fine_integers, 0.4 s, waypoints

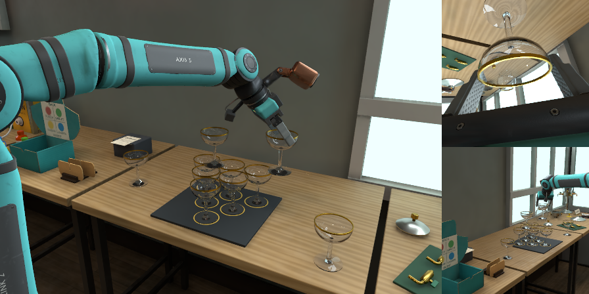R 744 -63 253, 50 -31 -81, 53 85 0, 85. Camera 6 -567 540, 66 66 -34, 71 -70 1
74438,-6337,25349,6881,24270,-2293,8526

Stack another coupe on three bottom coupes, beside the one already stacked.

72802,3685,25536,7823,24005,-2523,8000
